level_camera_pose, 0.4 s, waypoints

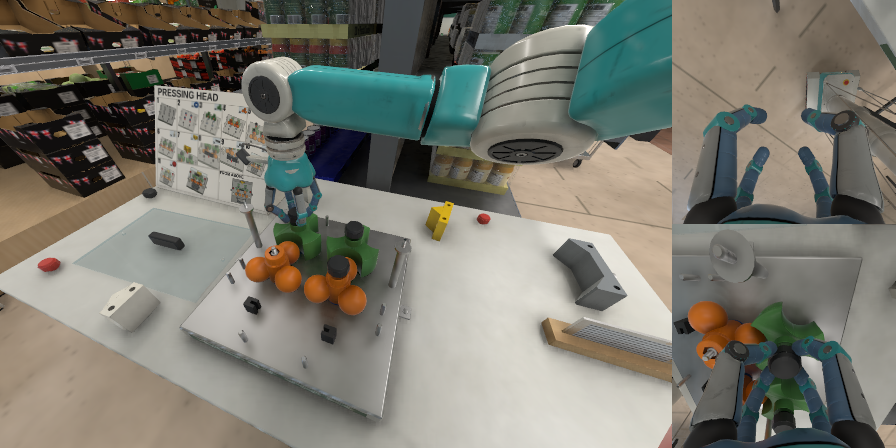R -78 280 340, 0 100 -1, 90 1 43, 28, tips 0 -20 123, 21 0 122, 0 22 123, -20 0 122. L -464 208 -84, 0 100 1, 39 -1 92, 54, tips 0 34 123, 33 0 123, 0 -34 123, -33 0 123. Base. Head -25 42. Camera 1222, 0 67 74, 100 0 0
R480570335500600499590501543028t500500500i500500500m500500500r500500500 L384552229500600501539499592054t500500500i500500500m500500500r500500500 B500500500 E500500

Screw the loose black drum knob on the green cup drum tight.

R480570335500600500566501575032t500498500i502500500m500502500r497500500 Lt500499500
